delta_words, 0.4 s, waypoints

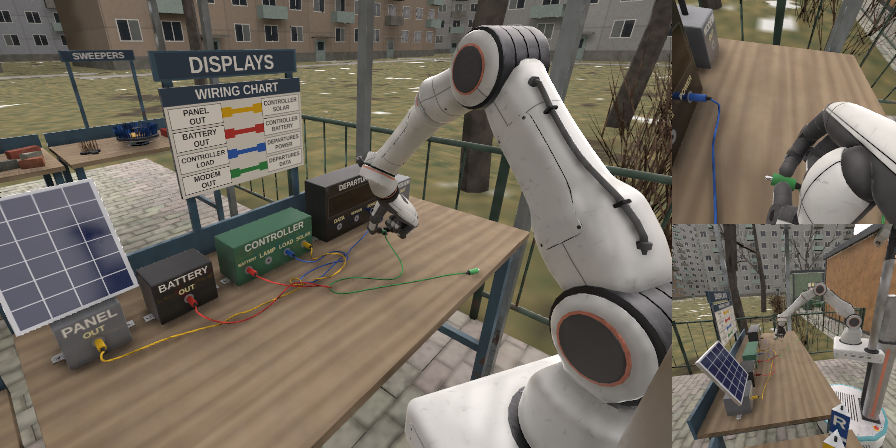R 138 523 981, -31 92 26, 89 18 42, 0, tips 24 51 154, 26 80 156, 9 64 89, -14 61 79, -32 59 72. Base. Camera 594, 0 44 90, 100 1 0

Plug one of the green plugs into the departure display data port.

R left 79 down 40 away 57 ccw 16 tipleft 3t501509496i501492495r499500500l501500500 B500500500
